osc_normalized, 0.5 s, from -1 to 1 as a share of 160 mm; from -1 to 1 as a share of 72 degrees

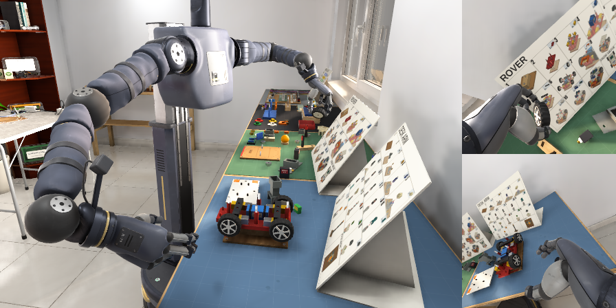R 372 -577 868, -14 89 -44, 97 2 -26, 69, tips 15 4 124, 24 88 126, 6 88 125, -10 40 66, -22 39 59. L 412 322 947, -7 -11 -99, -99 -8 8, 32, tips 16 -15 124, 15 -78 125, 6 -45 63, -10 -43 56, -22 -42 50. Base. Camera 734 -988 1216, -47 82 -33, 87 49 0

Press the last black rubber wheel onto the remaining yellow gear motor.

[0.000, 0.000, 0.000, 0.000, 0.000, 0.000, -0.44, 0.000, 0.000, 0.000, 0.000, 0.000, 0.000, 0.000, 0.000, 0.000, 0.000, 0.000, 0.000, 0.000, 0.000, 0.000, 0.066, -0.732, -0.040, -0.112, 0.063, 0.076, 0.65, 0.000, 0.000, 0.000, 0.000, 0.000, 0.000, 0.000, 0.000, 0.000, 0.000, 0.000, 0.000, 0.000, 0.000, 0.000, 0.000, 0.000, 0.000]
